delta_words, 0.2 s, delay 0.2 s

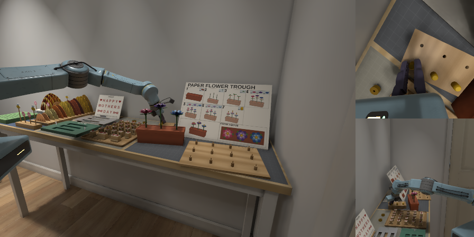R -77 256 889, 39 90 22, 49 0 -87, 12. Camera 1084, 0 26 97, 100 -2 0

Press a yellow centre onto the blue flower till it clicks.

R right 5 up 33 near 17 cw 1 close 12
